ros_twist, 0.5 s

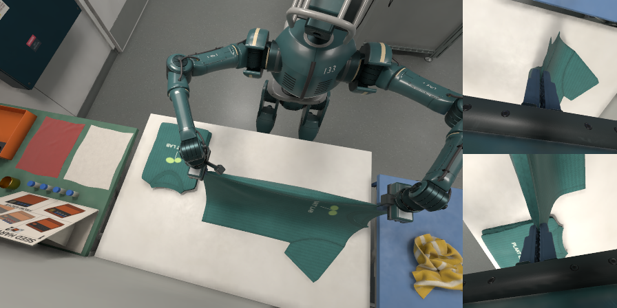R 532 -312 1077, 1 0 -100, 100 0 1, 4. L 524 321 1077, 0 0 -100, 100 0 0, 4. Base. Camera 730 -108 1886, -33 -14 -93, -23 97 -6

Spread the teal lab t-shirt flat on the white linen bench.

right_twist: {linear: {x: 0.033, y: 0.001, z: 0.001}, angular: {x: 0.00, y: 0.00, z: 0.00}}
right_gripper: {position: 0.003}
left_twist: {linear: {x: 0.034, y: 0.000, z: 0.001}, angular: {x: 0.00, y: 0.00, z: 0.00}}
left_gripper: {position: 0.002}
cmd_vel: {linear: {x: -0.029, y: 0.000}, angular: {z: 0.000}}
